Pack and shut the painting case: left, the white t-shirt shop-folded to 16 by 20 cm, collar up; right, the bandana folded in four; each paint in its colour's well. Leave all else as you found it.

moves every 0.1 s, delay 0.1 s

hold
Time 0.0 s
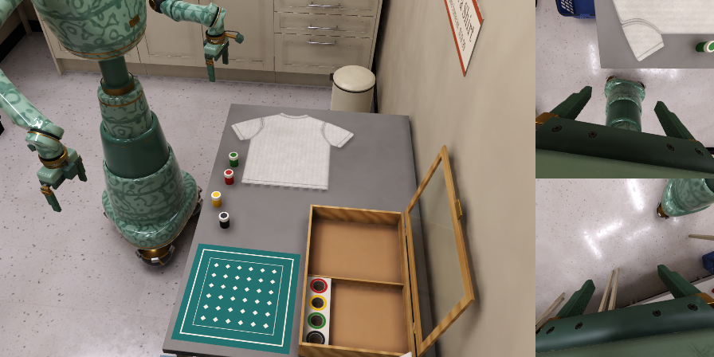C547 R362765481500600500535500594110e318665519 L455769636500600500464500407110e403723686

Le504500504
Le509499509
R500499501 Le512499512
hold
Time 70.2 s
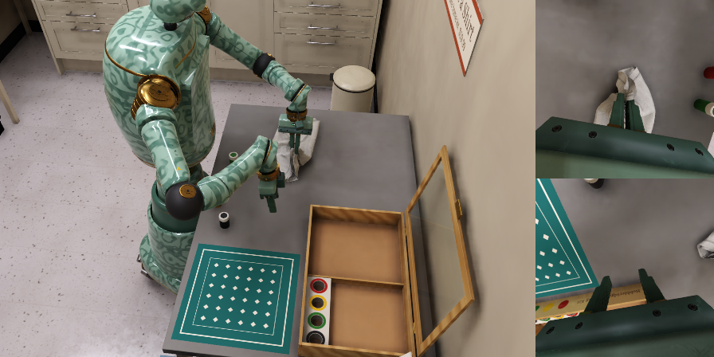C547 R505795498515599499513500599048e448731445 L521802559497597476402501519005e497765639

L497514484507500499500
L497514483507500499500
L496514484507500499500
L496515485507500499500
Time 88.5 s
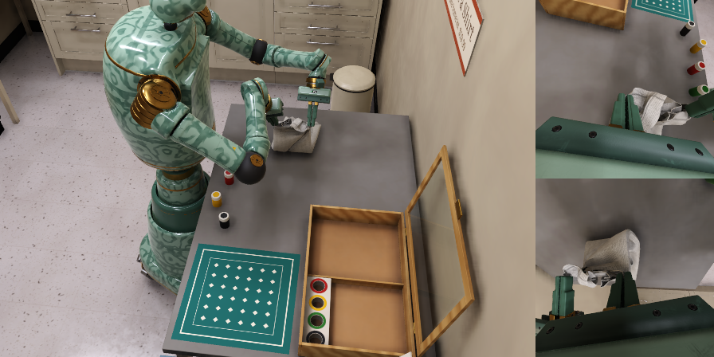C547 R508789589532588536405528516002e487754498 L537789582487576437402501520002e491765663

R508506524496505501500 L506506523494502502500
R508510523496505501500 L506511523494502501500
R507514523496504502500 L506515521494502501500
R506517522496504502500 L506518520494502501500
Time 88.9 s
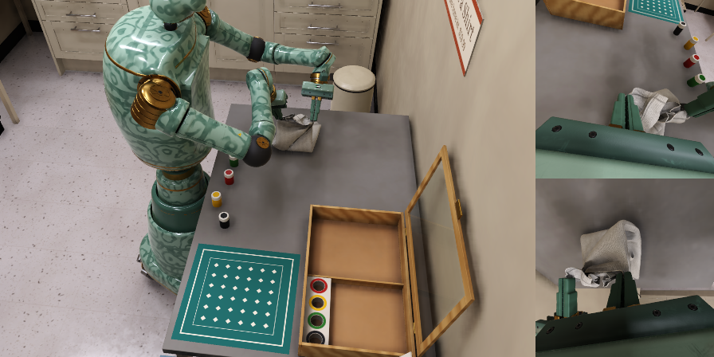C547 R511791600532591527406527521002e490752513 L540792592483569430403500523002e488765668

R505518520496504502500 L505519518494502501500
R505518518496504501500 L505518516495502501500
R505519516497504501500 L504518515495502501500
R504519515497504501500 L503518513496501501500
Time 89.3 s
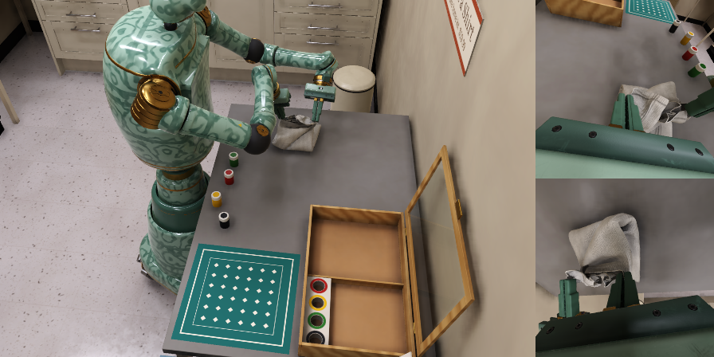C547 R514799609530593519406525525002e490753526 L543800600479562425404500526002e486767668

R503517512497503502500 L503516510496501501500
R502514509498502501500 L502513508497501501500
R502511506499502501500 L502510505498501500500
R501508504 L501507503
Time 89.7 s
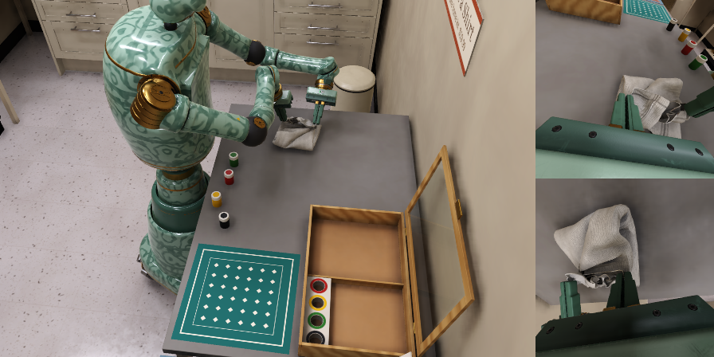C547 R515807615529595513407524528002e487754535 L544807605477557421404500528002e487768665

L500504502500500500500
R499501501500500500500
hold
hold
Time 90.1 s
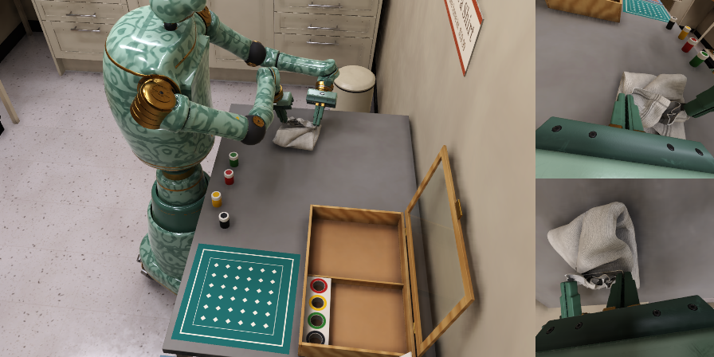C547 R516809616528595512407524529002e486755537 L544809606476556421404500529002e487768664

hold
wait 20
R500500502 L500500501499501500500
R501501504501501500500 L501501503
R502502507503501501500 L502502505499501500500
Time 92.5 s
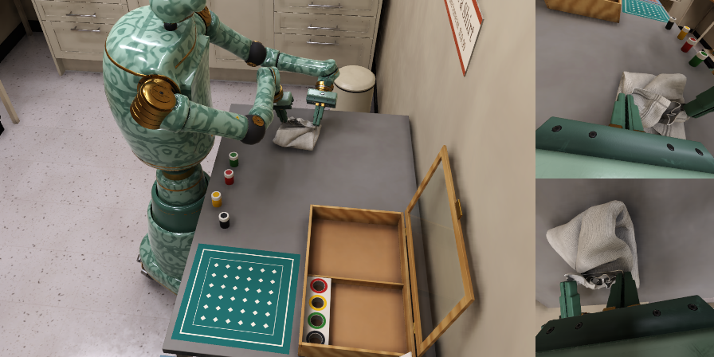C547 R516809617528595512407524529002e486755538 L544809606476555420404500530002e487768664

R503502509503500501500 L501502506499502500500
R503502510503500500500 L501502506499502500500
R502503510503500500500 L501502506499502501500
R502503510504501501500 L501503506
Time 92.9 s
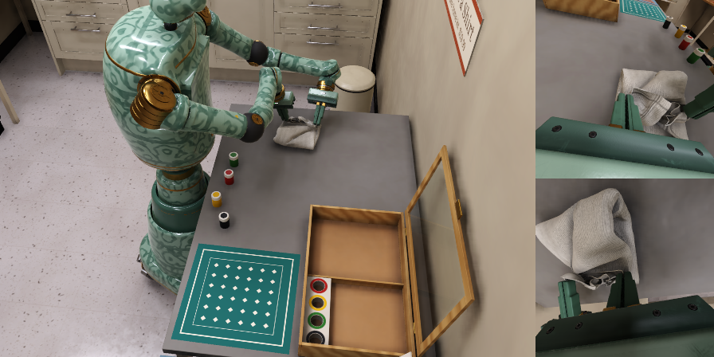C547 R517810621527595516407522530002e485755540 L545811609473554420405500532002e489767663

R503502510504501501500 L502503506499502500500
R502502508 L502502505
R501501505502500500500 L501501504500501500500
R500500503
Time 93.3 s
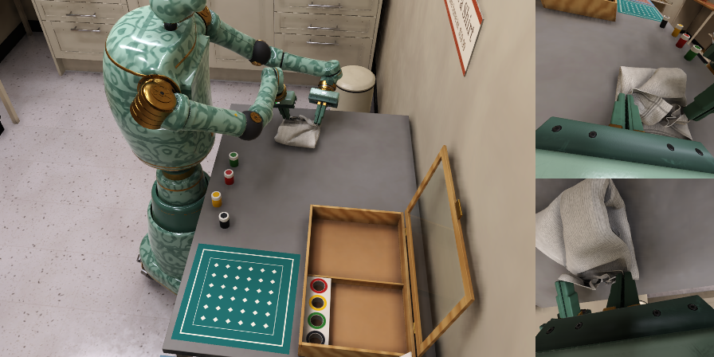C547 R518811624526594520407519532002e484755543 L546812611471553420406500534002e491765661

hold
L499500500
hold
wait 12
R499500500500500500510 L500500500500500500510
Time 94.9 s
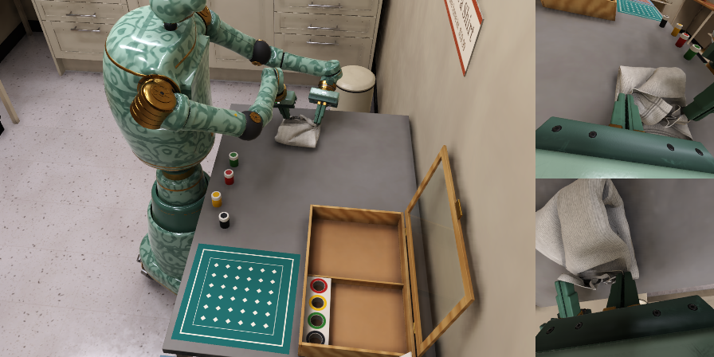C547 R518812625527594521407519532002e484755543 L546812612471553420406500534002e492765661

R499500500500500500508 L500500500500500500508
hold
R500499500
R500499500500500500508 L500499500500500500508
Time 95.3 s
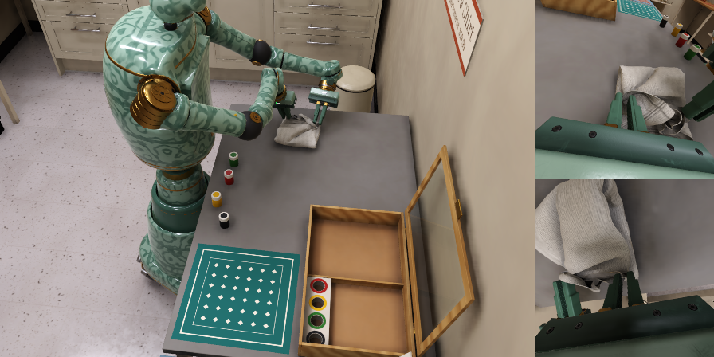C547 R518812625527594521407519532010e484755543 L546812612471553420406500534010e492765661

R499499500 L501499501
R498498500500500500503 L502498502500500500504
R495496500 L504495503
R494492500500500500504 L506492505500500500504
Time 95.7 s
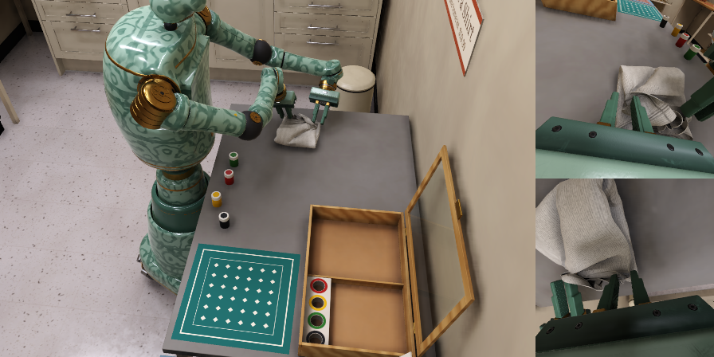C547 R518811625526594521407519532021e484755543 L547812612471553420406500534022e492764661

R493487500 L507487506504500500500
R492483498500500500505 L507483505508500499504
R492479493 L505477501511500498500
R493477486500501500503 L502474496513500498504
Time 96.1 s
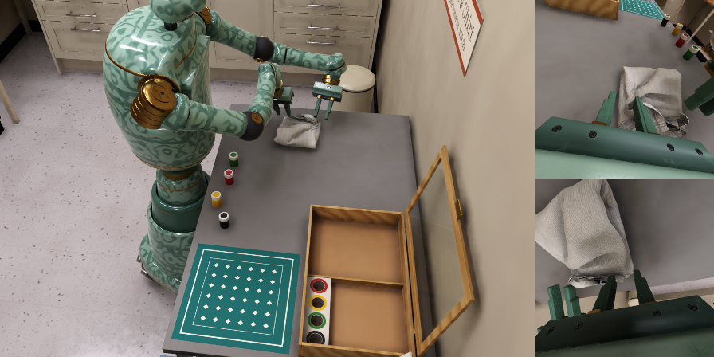C547 R515806625527594521407519532030e485755541 L550807614471557423406498534030e494761662

R492478477499504500500 L498476491514500499500
R492481470499507500500 L496478486515500499500
R493486470500509501500 L496483485514500498500
R494491474500509501500 L496489487511500499500
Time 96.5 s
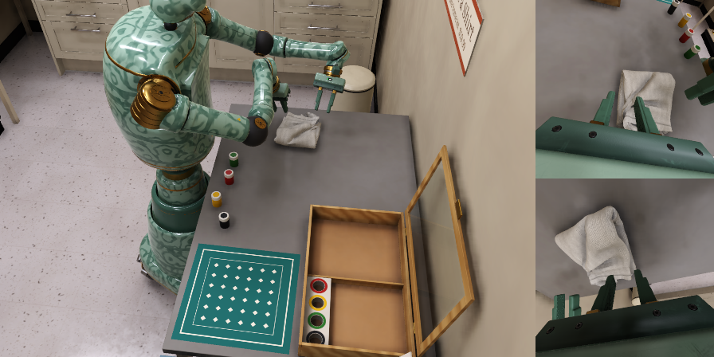C547 R512797616528594520409520537033e488753532 L550796611473573437406494533034e495758667

R496496485 L498494493506501500500
R498499495499502500503 L499498498
hold
hold
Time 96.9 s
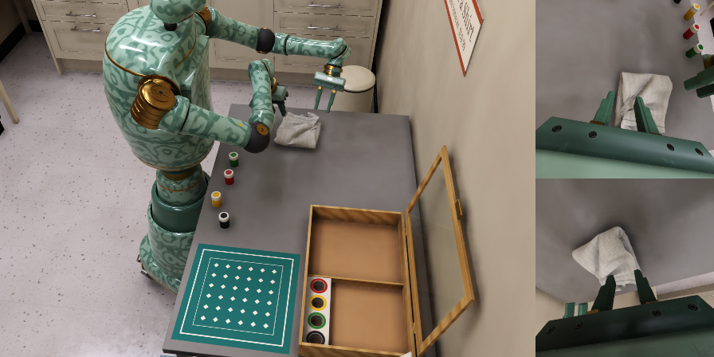C547 R510794609529594518413519545034e489753527 L549793607474580446406491533034e497755666

R500500500
hold
hold
hold
hold
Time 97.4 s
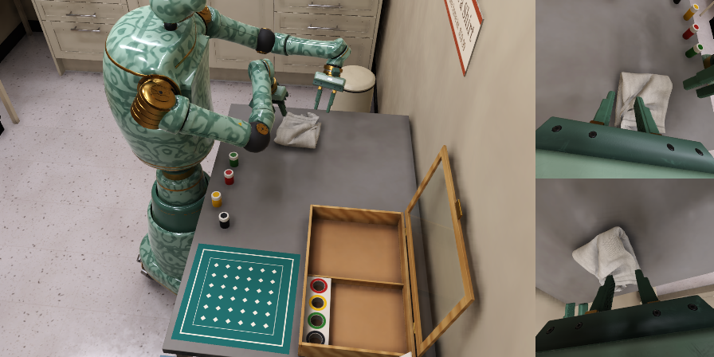C547 R510795609529594517413519545036e489753527 L549794607474580446406491533034e497756666

hold
L499499499
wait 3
R499500499500501500500 L499499499500501499500
R499500498500503500500 L499499498501503497500
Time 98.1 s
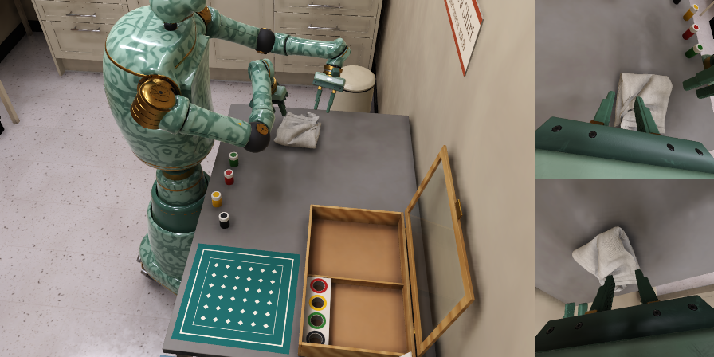C547 R510795609529594517413519545036e489753527 L548793607474580446406491533034e497756666

R499500497500506501500 L499500497501505496500
R499499496500508501500 L499501496501507495500
R498500495500510501500 L498502496502510494500
R498500495500511501497 L497502495503512493500
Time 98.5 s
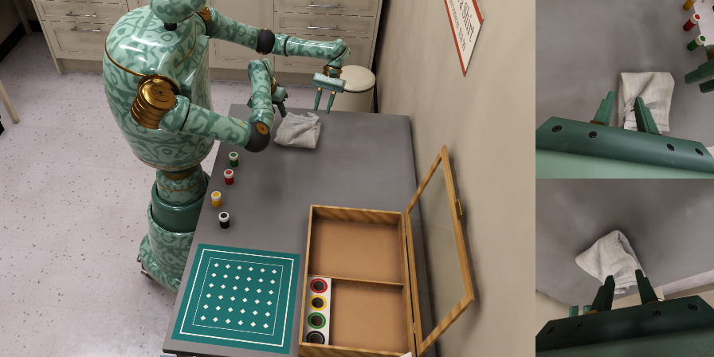C547 R510795607530594514417518553036e490753527 L548794606474582449409497541034e497756665

R498500494501513501500 L497502493503513492500
R498501493501514502500 L497503493503514491500
R497502493500515502500 L497504493503515490500
R497502494500515501500 L497505493503515490497
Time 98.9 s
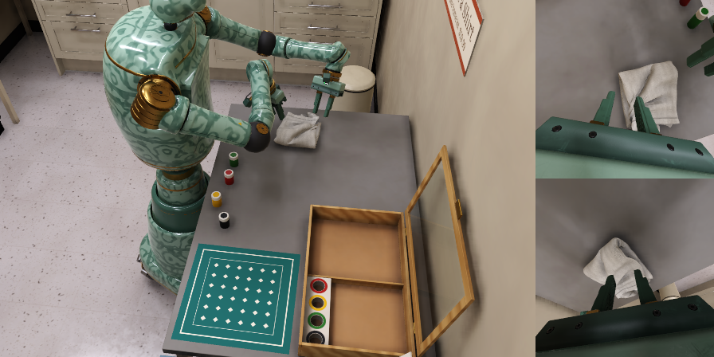C547 R509795605530595509429515569033e490753527 L547795603476588458420506559034e498756663

R498502494500515501500 L497505493503515491500
R498502494500515502500e499502502 L497505493503515491500
R498502494500516502500 L497505493503515490500
R498502495500516502500 L497506494502515490500e496508492
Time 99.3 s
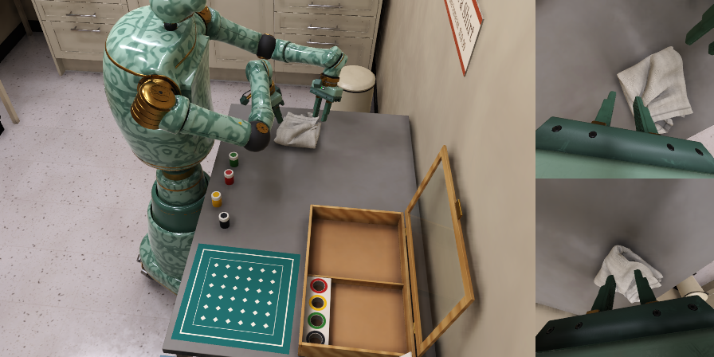C547 R508796602529596503447513584033e490753527 L546798600480592468437513576031e498758660

R498502496501515502500 L498505495502515491500e496508492
R498503496501515501500 L497506494503515491500
R498504495501515501500 L497506494504515493500
R498504495501515500500 L497507494504516495500
